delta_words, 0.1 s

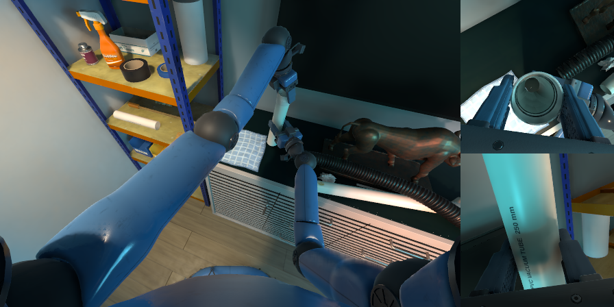R 205 574 600, -32 1 95, -95 0 -32, 50. L 209 429 599, 37 91 21, 48 1 -88, 56. Camera 757, 0 80 60, 100 0 0

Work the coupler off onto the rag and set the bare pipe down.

R down 4 near 1 tipaway 0 close 10 L left 1 up 20 near 1 tipaway 0 close 10
